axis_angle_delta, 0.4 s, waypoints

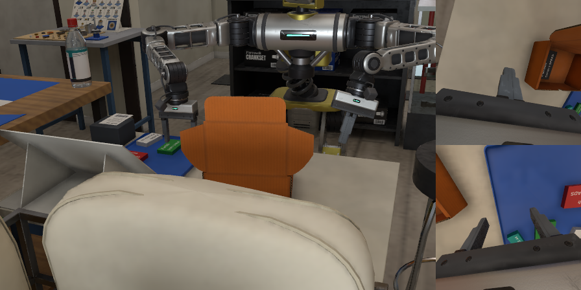R 438 -298 97, 1 1 -100, 5 -100 0, 78. L 458 190 151, 29 -21 -93, 12 -96 26, 0. Base. Camera 1684 283 640, -87 -32 -38, -33 94 -4

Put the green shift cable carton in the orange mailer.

right position: -12.1 -9.3 -3.7; rotation: -0.02 0.10 -0.99 5.2
left position: 0.0 0.0 0.0
base: 0.0 0.0 0.0
